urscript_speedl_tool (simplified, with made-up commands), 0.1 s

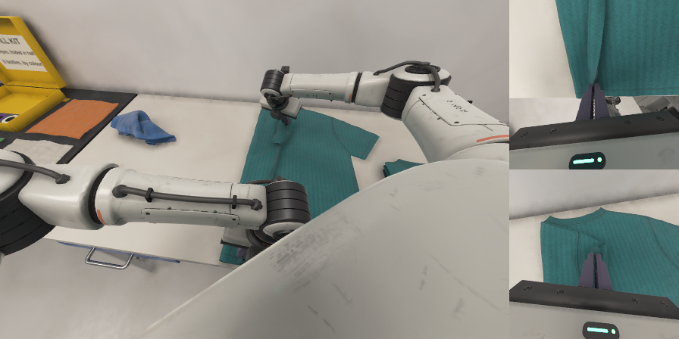R 126 458 616, 29 82 49, 86 0 -51, 4. L -26 467 118, -25 97 4, 96 26 -14, 4. Base. Head -32 52. Camera 1294, 0 78 62, 100 0 0

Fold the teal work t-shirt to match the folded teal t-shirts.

right: speedl(in_tool([0.042, -0.039, -0.103, 0.18, 0.08, -0.19]), a=5)
right: rq_move(244)
left: speedl(in_tool([0.000, 0.000, 0.000, 0.00, 0.00, 0.00]), a=5)
left: rq_move(251)
set_base([0.000, 0.000, 0.00])
set_head([0.00, 0.00])
